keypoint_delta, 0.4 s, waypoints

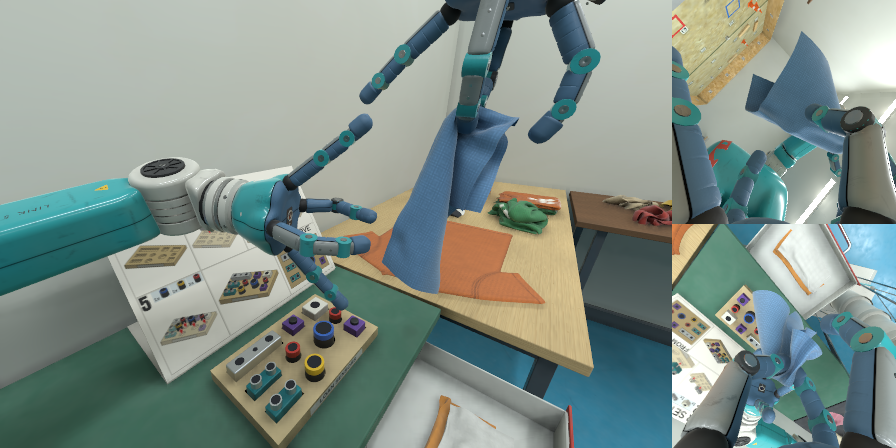R 113 1 234, -9 100 3, -55 -3 -84, 0, tips 0 -1 120, 50 0 123, 0 11 121, -98 0 107. L 25 100 234, 97 9 -23, 23 0 97, 54, tips 0 34 123, 96 0 109, 0 -34 123, -95 0 110. Base. Head 0 22. Camera 1162, 0 38 93, 100 0 0

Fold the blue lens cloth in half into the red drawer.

R501500498499499502499500502t500507495i500500500m500489495r500500499 L515502505503500493493500487t500500500i500500500m500500500r499500499 B500500500 E500501
